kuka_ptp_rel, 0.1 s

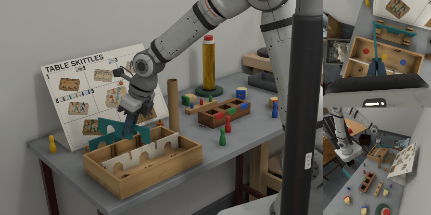R joints -38 10 118 0 29 0, 457 314 131, 30 24 -93, 61 -79 -1, 5. Torso joints 381. Camera -613 614 641, 87 -33 -38, -37 -93 -5

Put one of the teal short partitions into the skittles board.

PTP_REL {A1 -2.36, A2 -0.64, A3 0.98, A4 -6.02, A5 0.72, A6 12.15}
GRIP(0.0)
